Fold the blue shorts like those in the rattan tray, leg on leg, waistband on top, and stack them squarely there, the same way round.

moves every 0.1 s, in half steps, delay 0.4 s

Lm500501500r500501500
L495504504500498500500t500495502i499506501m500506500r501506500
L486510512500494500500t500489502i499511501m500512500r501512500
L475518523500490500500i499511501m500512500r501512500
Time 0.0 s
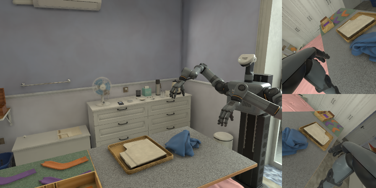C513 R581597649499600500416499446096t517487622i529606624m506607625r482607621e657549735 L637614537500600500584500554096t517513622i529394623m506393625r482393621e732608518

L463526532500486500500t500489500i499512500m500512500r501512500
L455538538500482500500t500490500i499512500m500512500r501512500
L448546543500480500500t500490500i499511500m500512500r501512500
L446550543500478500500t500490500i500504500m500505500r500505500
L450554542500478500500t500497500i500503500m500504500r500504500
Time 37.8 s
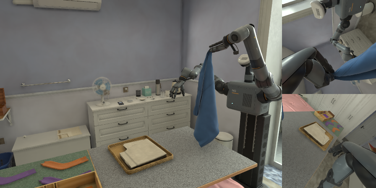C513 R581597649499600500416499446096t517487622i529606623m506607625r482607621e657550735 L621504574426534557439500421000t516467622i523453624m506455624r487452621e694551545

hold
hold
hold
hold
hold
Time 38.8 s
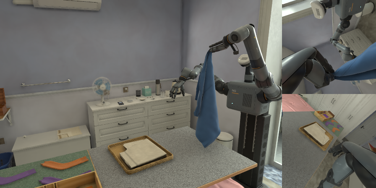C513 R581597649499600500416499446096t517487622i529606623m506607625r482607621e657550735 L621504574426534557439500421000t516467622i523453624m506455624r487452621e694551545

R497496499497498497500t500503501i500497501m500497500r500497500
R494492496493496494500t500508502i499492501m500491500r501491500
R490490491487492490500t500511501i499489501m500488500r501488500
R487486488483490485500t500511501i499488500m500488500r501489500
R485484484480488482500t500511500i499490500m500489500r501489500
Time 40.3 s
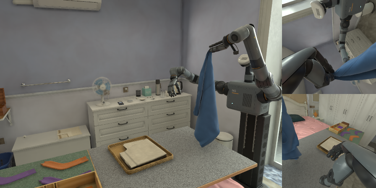C513 R575589637534589469430502428061t517509624i527586625m506588625r484587621e636574732 L621504574426534557439500421000t516467622i523453624m506455624r487452621e694551545

R504494462483486474500
R509494458483486474500
R512494454483486474500
R515494451482486473500
R516496448483488474500
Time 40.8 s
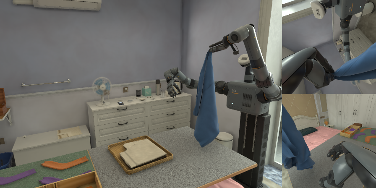C513 R576586628556572459440501420064t517507623i527587625m506587625r484587621e626585723 L621504574426534557439500421000t516467622i523453624m506455624r487452621e694551545

R516498450484488476500
R517498456487490479500
R513498469491492484500
R511498478494496490500
R506500489496498495500
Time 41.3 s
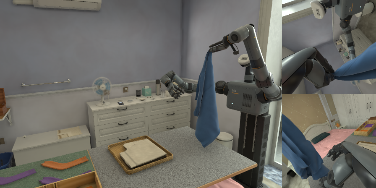C513 R580584615577549458452501412064t517507623i527587625m506587625r484587621e619594711 L621504574426534557439500421000t516467622i523453624m506455624r487452621e694551545

hold
R501498502
Re500490504
hold
hold
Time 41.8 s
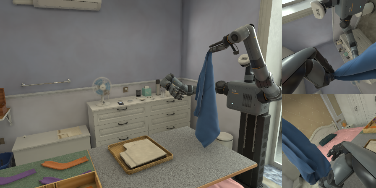C513 R582584608584538460457500410064t517507623i527587625m506587625r484587621e617598704 L621504574426534557439500421000t516467622i523453624m506455624r487452621e694551545

hold
hold
hold
hold
hold
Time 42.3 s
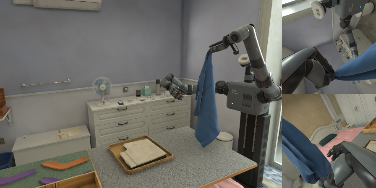C513 R582584609584538460457500410064t517507623i527587625m506587625r484587621e617597705 L621504574426534557439500421000t516467622i523453624m506455624r487452621e694551545

hold
hold
hold
hold
R512496493
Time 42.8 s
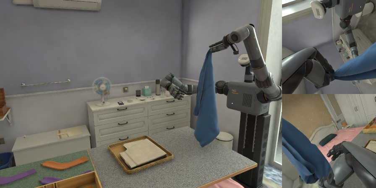C513 R582584609584538460457500410064t517507623i527587625m506587625r484587621e617597705 L621504574426534557439500421000t516467622i523453624m506455624r487452621e694551545

R527494487
R543492478
R553492472
R559494470
R558498472
R556502473
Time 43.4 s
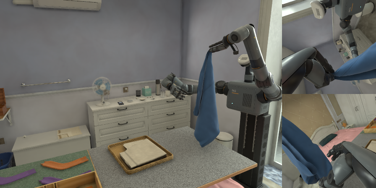C513 R586583607584538460457500410064t517507623i527587625m506587625r484587621e617597705 L621504574426534557439500421000t516467622i523453624m506455624r487452621e694551545

R556506473
R556514473
R553522476
R543524483e507504512
R531518487e504498509
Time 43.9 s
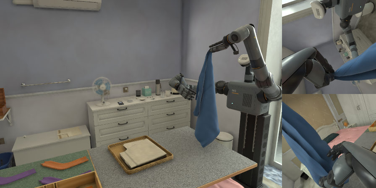C513 R601583599583538460457500410064t517507623i527587625m506587625r484587621e619598709 L621504574426534557439500421000t516467622i523453624m506455624r487452621e694551545

R517510493
hold
hold
hold
hold
